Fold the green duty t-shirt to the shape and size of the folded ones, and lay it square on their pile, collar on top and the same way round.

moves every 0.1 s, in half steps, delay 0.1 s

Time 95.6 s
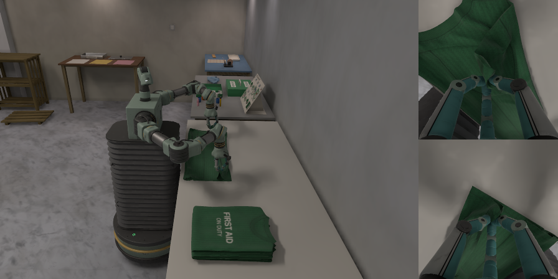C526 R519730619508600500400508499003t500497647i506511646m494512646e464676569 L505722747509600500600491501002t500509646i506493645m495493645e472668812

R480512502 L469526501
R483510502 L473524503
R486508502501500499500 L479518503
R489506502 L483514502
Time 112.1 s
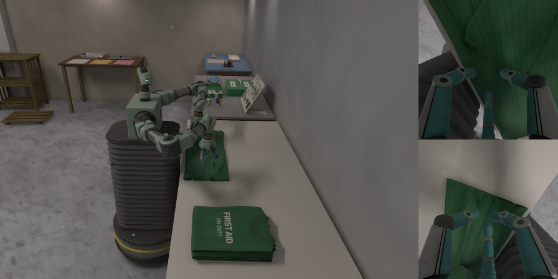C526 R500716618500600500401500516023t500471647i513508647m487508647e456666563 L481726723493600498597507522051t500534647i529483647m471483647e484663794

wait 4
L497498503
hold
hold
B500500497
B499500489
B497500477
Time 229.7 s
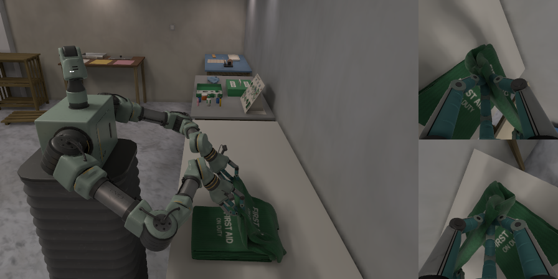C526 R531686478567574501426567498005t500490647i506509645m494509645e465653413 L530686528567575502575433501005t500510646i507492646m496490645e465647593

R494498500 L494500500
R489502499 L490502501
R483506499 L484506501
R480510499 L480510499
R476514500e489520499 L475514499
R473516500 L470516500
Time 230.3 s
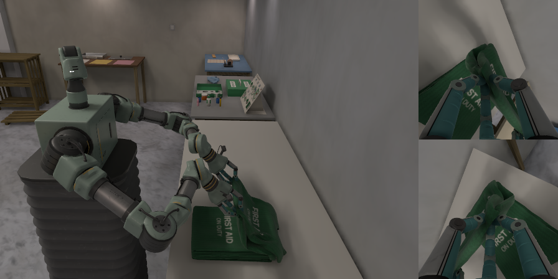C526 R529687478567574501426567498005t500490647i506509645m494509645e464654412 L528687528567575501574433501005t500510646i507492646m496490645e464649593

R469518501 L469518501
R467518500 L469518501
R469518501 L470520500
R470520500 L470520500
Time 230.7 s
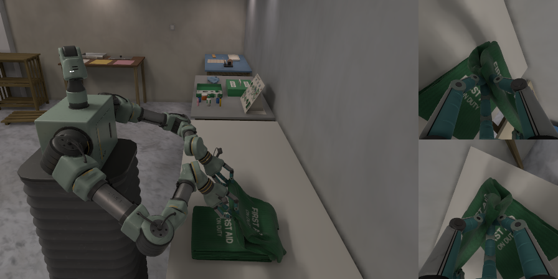C526 R525691478567574502426567498005t500490647i506509645m494509645e461658411 L524691528567575502575433501005t500510646i507492646m496490645e463651594

R470520500 L469520498
R469520498 L467520500
R467520500 L467520500
R467520500 L469520501
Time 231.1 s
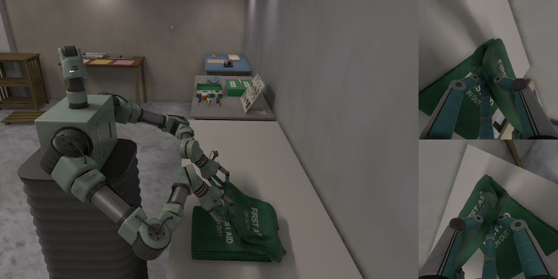C526 R520694477567574501426567498005t500490647i506509645m494509645e459661410 L519694528567575501575433501005t500510646i507492646m496490645e461654595

R469520501 L470520500
R469522501 L469520501
R469520501 L470520500
R470520500 L470520500
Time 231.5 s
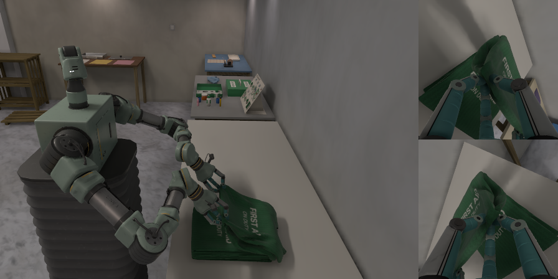C526 R516698477567574501426567498005t500490647i506509645m494509645e457663410 L515698528567575502574433501005t500510646i507492646m496490645e459657595

R470520500 L470522500
R470522500 L467522500
R470520500 L469520501
R470522500 L469520501
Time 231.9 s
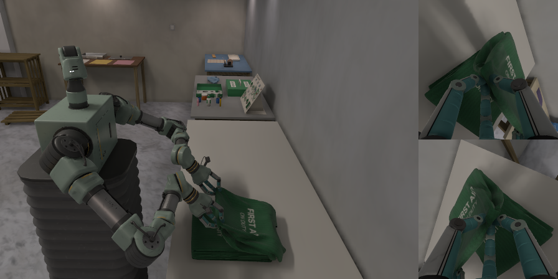C526 R511702477567574502426567498005t500490647i506509645m494509645e454666409 L510702528567574502574433501005t500510646i507492646m496490645e457660596

R470520500 L470520500
R470520500 L470522500
R469522501 L470522500
R470522500 L470522500
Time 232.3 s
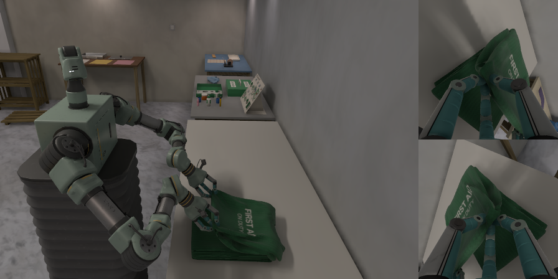C526 R507706477567574501426567498005t500490647i506509645m494509645e451669408 L506706528567575502575433501005t500510646i507492646m496490645e454663596

R469522501 L470520500
R470522500 L470522500
R470522500 L470522500
R470522500 L470522500
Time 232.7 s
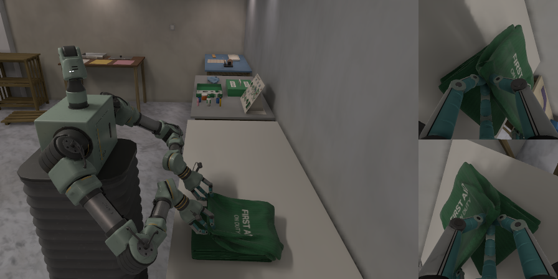C526 R503710477567574501426567498005t500490647i506509645m494509645e449672408 L502710528567574502574433501005t500510646i507492646m496490645e452666596

R473520500 L473520500
R476516500 L476516500
R482512500 L482514500
R484510501 L484510501
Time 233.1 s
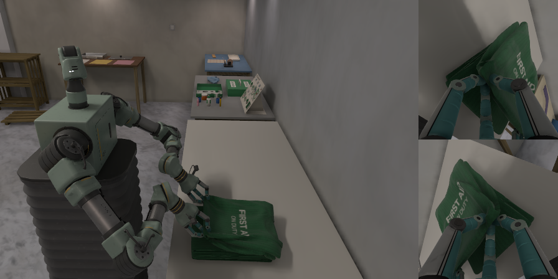C526 R499713477567574501426567498005t500490647i506509645m494509645e446674407 L498713528567575502575433501005t500510646i507492646m496490645e450669596

hold
hold
hold
hold
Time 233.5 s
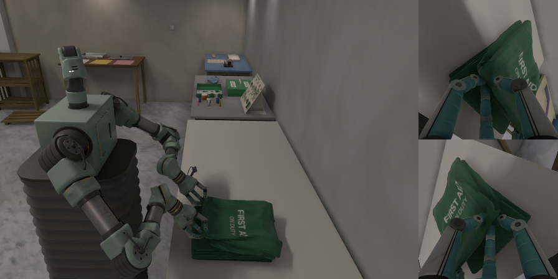C526 R498715477567574501426567498005t500490647i506509645m494509645e445674407 L497715528567575502575433501005t500510646i507492646m496490645e449669596

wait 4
R496498501 L494500500499500499500
R493500501 L492502500
R489504499500500497500 L489504499500500497500
R486506499 L486506499
R482510498500500494500 L482508498500500494500
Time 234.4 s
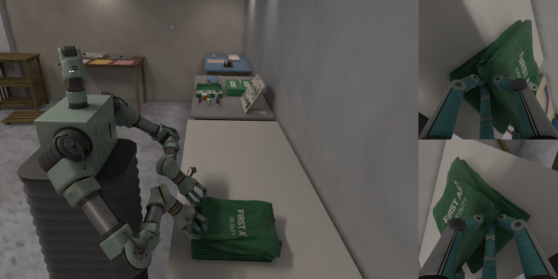C526 R497715477567574501426567498005t500490647i506509645m494509645e445675407 L496715528567574501574433501005t500510646i507492646m496490645e448670596

R480512499500500494500 L479512497
R477514499500500494500 L479512497499500493500
R477512499500500494500 L479514497500500494500
R477514499500500494500 L477514499500500494500
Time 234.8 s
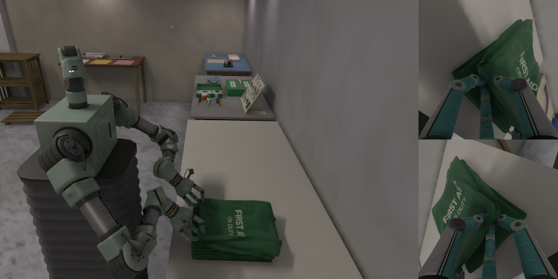C526 R494717477569572502428569499005t500490647i506509645m494509645e442677407 L493717527569572501572431501005t500510646i507492646m496490645e446673596

R477514499499500493500 L477514499500500494500
R480514499499500493500 L479514500499500493500
R479514500499500493500 L479514500499500493500
R479514500500500492500 L479514500500500492500
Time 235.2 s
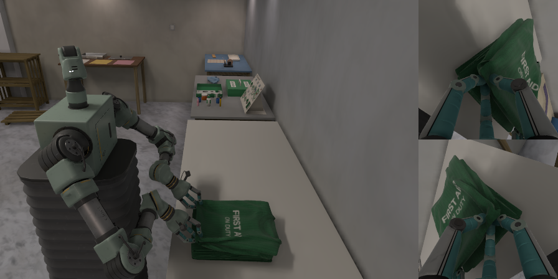C526 R491720476572570501430572499005t500490647i506509645m494509645e439679406 L490720527572570501570428501005t500510646i507492646m496490645e443675596

R479514500500500492500 L479514500500500492500
R480512499500500492500 L479512500500500492500
R482512500500500492500 L482510500500500492500
R484508501 L484508501
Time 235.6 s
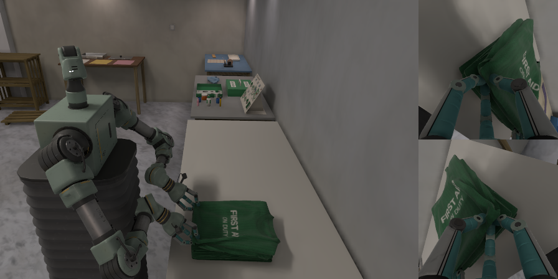C526 R488723476575566502434575499005t500490647i506509645m494509645e436681406 L487722527575566502566425501005t500510646i507492646m496490645e441678596

R487506501500500494500 L489506499500500494500
hold
hold
hold
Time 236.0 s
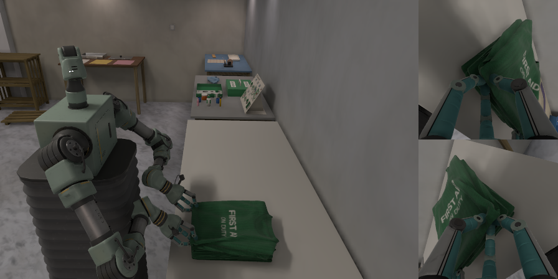C526 R487724476577564502436577499005t500489647i506509645m494509645e435682406 L486724527577564502564423501005t500510646i507492646m496490645e440679595

R497498500
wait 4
R500498500
hold
hold
hold
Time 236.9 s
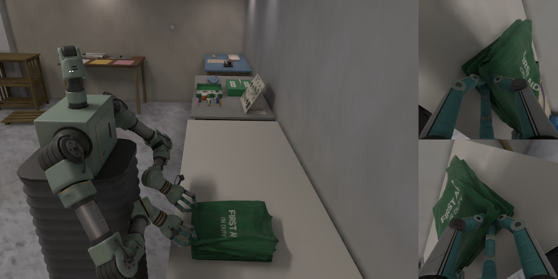C526 R487724476577564502436577499005t500490647i506509645m494509645e435682406 L486724527577564502564423501005t500510646i507492646m496490645e440679595

R497498500
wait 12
R494498500 L493500501
R492500500 L490502501
R487502501 L487502501
R487502501 L487502501
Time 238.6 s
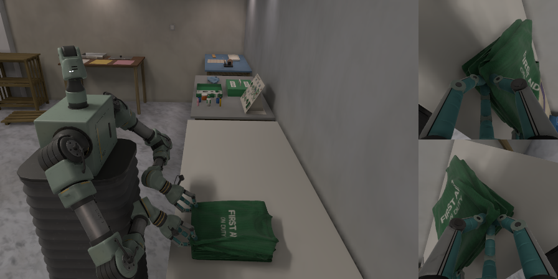C526 R486724476577564502436577499005t500489647i506509645m494509645e434682406 L485724527577564502564423501005t500510647i507492646m496490645e439679595

hold
L492500500
R496498501
hold
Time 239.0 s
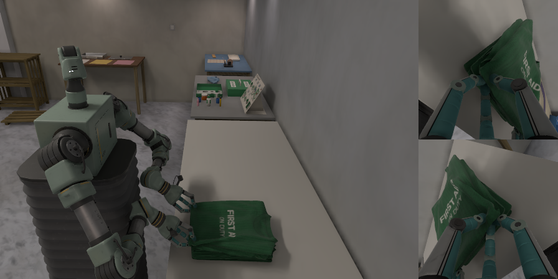C526 R485725476577564502436577499005t500489647i506509645m494509645e434683406 L484724527577564502564423501005t500510647i507492646m496490645e438680595

hold
Lt500491495i502504500m495504502
Lt500515499i505502501m492503502
hold
R497498500 Lt500517500
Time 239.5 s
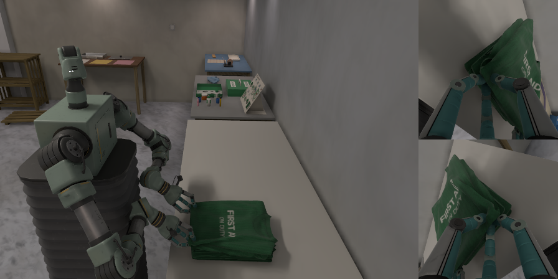C526 R485725476577564502436577499005t500489647i506509645m494509645e434683406 L484725527577564502564423501014t500520646i510493647m490493646e438680595

Lt500522501
Lt500520501
hold
hold
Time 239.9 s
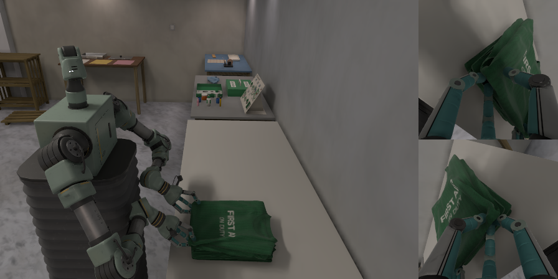C526 R485725476577564502436577499005t500489647i506509645m494509645e434683406 L484724527577564502564423501030t500543647i512494647m488493647e438680595

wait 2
Rt500513493i499494499m501494499
Rt500486499i506498501m494498501
hold
Rt500484500m495498501
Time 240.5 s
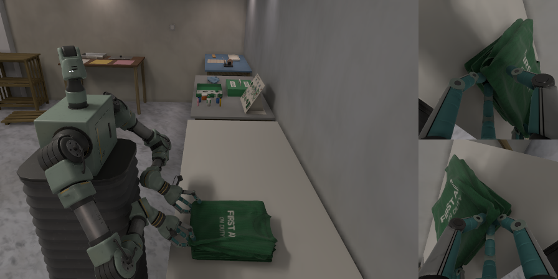C526 R485725476577564502436577499010t500483646i508507646m492508646e434683406 L484724527577564502564423501032t500545647i512494647m488493647e438680595

Rt500479501
Rt500479501
Rt500485500
hold
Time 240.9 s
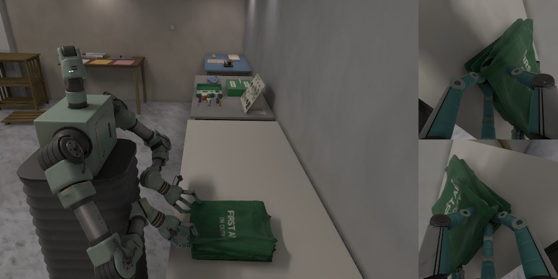C526 R485725476577564502436577499029t500459647i512507646m488507646e434683406 L484724527577564502564423501032t500545647i512494647m488493647e438680595

hold
hold
R490496501499500501500 L490498501499500501500
R480496499500500503500 L480496502500500503500
R467494500 L469494501
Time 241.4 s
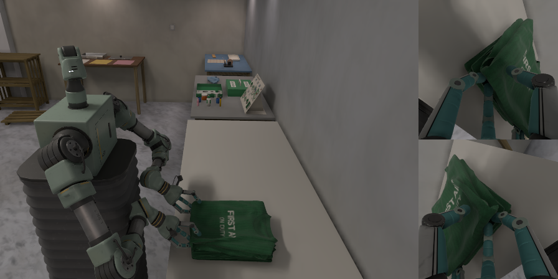C526 R485725476576564502436577499032t500455647i512507646m488507646e433683406 L483724527576564502564424501032t500545647i512494647m488493647e438680595

R462490499500500506500 L463490501500500506500
R469482498501500510500 L469482501501500510500
R482474498499500514500 L480474502499500514500
R495460494500500518500 L494460505500500518500
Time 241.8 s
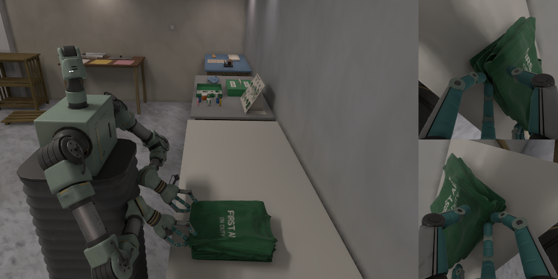C526 R479723476574567502433574499032t500455647i512507646m488507646e431684405 L478723527574567501567426501032t500545647i512494647m488493647e435682596

R503448492500500521500 L504448510500500521500
R509436489499500523500 L509436513500500521500
R511432485499500523500 L512432516500500521500
R512432487500500521500 L512432516500500521500
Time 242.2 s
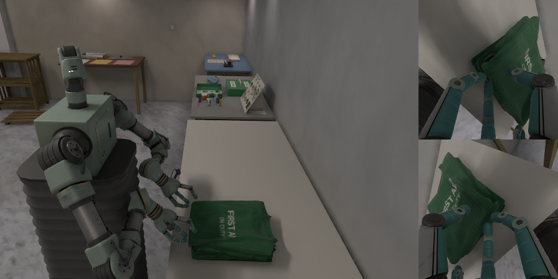C526 R480716474566575501425566499032t500455647i512507646m488507646e434682405 L479715528566575501575434502032t500545647i512494647m488493647e438679597

R514436485500500518500 L512436516500500521500
R514442485499500517500 L516442515500500518500
R518446484501500516500 L518446514501500516500
R521450484499500514500 L522448515501500513500
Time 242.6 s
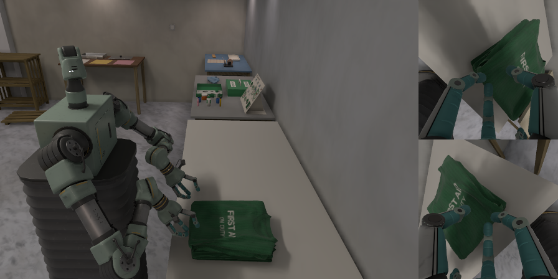C526 R482706472557582501418557498032t500455647i512507646m488507646e439679405 L481706531557582501582443502032t500545647i512494647m488493647e443675598

R524450484499500514500 L522450515501500513500
R528450486499500514500 L526452517501500513500
R529452485499500514500 L529452514499500514500
R533452486501500513500 L533452516499500514500
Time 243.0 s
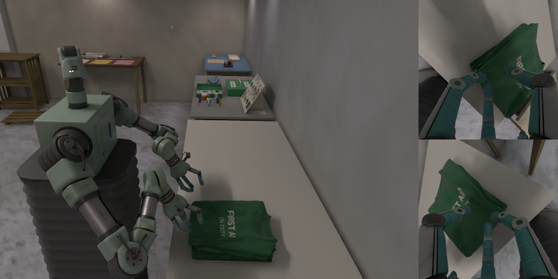C526 R486699470551586501414551498032t500455647i512507646m488507646e447671404 L485699534551586501586449501032t500545647i512494647m488493647e449667600

R535454485501500513500 L536452516499500514500
R539454484501500513500 L539454516501500513500
R541456483501500513500 L542456517501500513500
R545456484501500513500 L544458517501500513500
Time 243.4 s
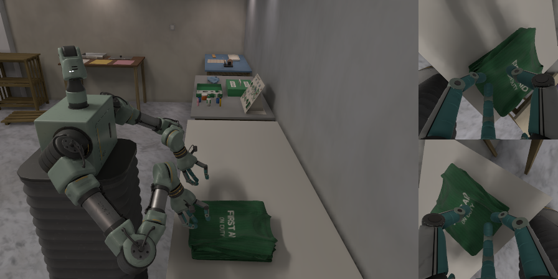C526 R492692467544590501410544498032t500455647i512507646m488507646e453663403 L491692536544590501590456502032t500545647i512494647m488493647e454658602

R546458483501500513500 L547458517501500513500
R549460483501500513500 L550458517499500511500
R552462483501500513500 L550462517498500513500
R550466485499500511500 L549466516499500511500
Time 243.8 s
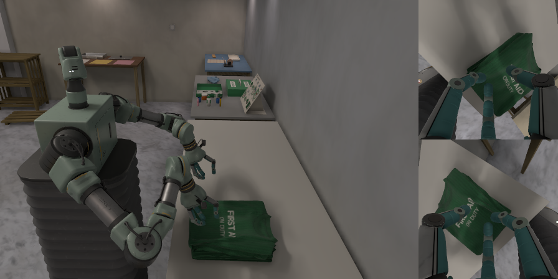C526 R500686464537593501407537498032t500455647i512507646m488507646e457656402 L499686539537593501593463502032t500545647i512494647m488493647e458651602

R545470487498500510500 L545470514499500511500
R536476489500500508500 L536476511
R525482492 L526482509500500506500
R514488495
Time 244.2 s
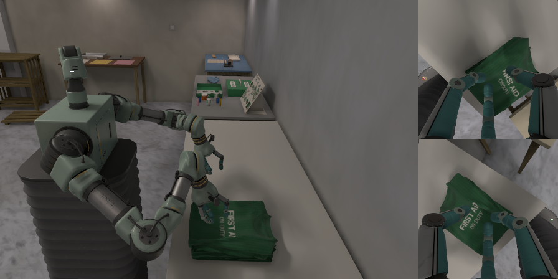C526 R508682462532595501405532498032t500455647i512507646m488507646e460651403 L506682541532595501595468502032t500545647i512494647m488493647e460648602

Re504506510 L505492503
R500494500500500500500
R497496500
hold
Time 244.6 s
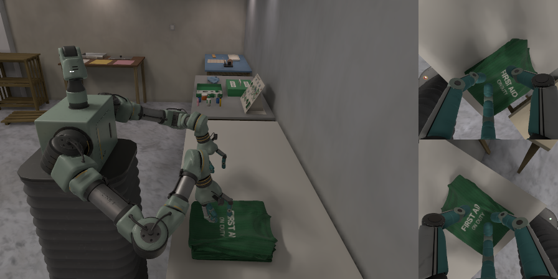C526 R509681462531595501405531498032t500455647i512507646m488507646e461651404 L507681542531595500595469502032t500545647i512494647m488493647e460647602

hold
B503500500
B512499501
B524499502
B533499503
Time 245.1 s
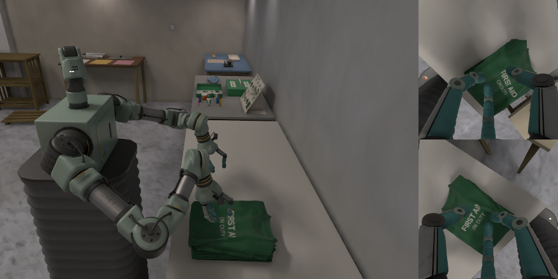C526 R511680462532595501405532498032t500455647i512507646m488507646e466651404 L509680542532595501595468502032t500545647i512494647m488493647e465647602

B537499503
B535498503
B528499502
B516499501
